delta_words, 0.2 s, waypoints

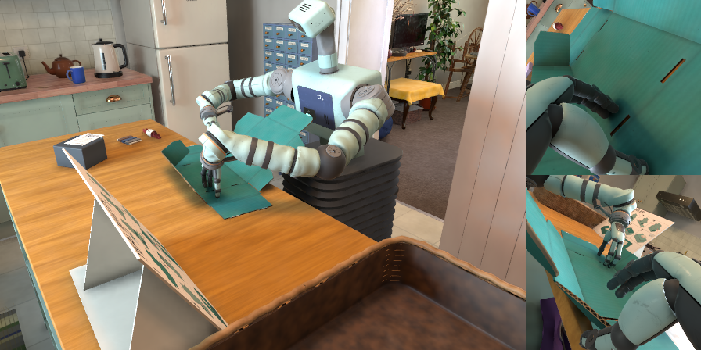R -165 473 1326, 28 84 -46, -12 -45 -89, 51, tips 13 6 104, 18 70 105, 3 70 105. L -150 507 1022, 0 100 0, 45 0 -89, 60, tips 13 -4 105, 17 -74 106, 3 -78 105. Base. Camera 522, -1 41 91, 100 1 0

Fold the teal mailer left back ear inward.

R left 24 up 16 near 30 tipaway 3 ccw 6 tipright 1 close 2t499502500i500500500m500500500 L down 9 near 1 tipaway 0 open 4t500502500i501497500m500500501 B500500500
